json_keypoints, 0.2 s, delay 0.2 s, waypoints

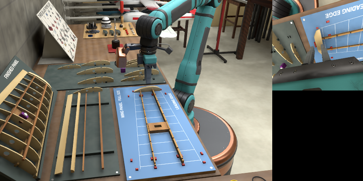R 304 213 51, 0 0 -100, 4 100 0, 23. Camera 536 1162 538, -16 -86 -49, -98 19 0
{"arm": {"points": [303.9, 213.0, 170.8, 303.0, 191.6, 50.9, 304.8, 234.1, 50.8]}}

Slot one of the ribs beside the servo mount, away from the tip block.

{"arm": {"points": [293.6, 135.1, 185.3, 293.4, 117.4, 65.2, 294.9, 154.1, 65.4]}}
